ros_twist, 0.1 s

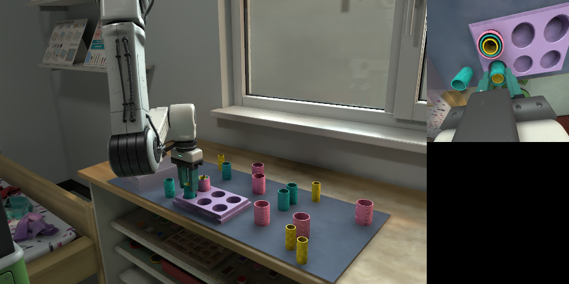R 521 41 71, 0 0 -100, 0 -100 0, 34. Base. Camera -179 -735 549, 69 65 -31, 67 -74 -5

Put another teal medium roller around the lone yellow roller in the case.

twist: {linear: {x: -0.004, y: -0.008, z: -0.009}, angular: {x: 0.00, y: 0.00, z: 0.00}}
gripper: {position: 0.049}
cmd_vel: {linear: {x: 0.000, y: 0.000}, angular: {z: 0.00}}
